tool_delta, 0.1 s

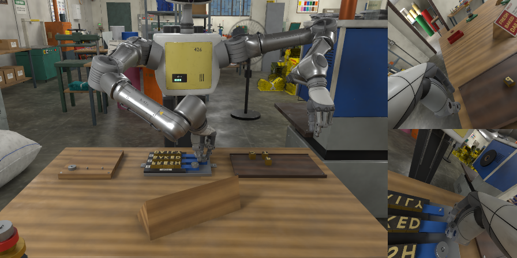R 29 441 932, 1 100 3, 46 -3 89, 13, tips 16 36 133, 26 62 134, 3 69 135, -11 47 60. L 417 346 948, 0 100 0, -6 0 100, 14, tips 15 -29 134, 16 -73 136, 7 -47 80, -11 -43 71. Base. Camera 478, 0 34 94, 100 0 0

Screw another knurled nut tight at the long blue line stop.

R496501499500499500501t500500500i500501500m500501500r500500500 L499500500t500500500i500500500m500500500r500500500 B500500500
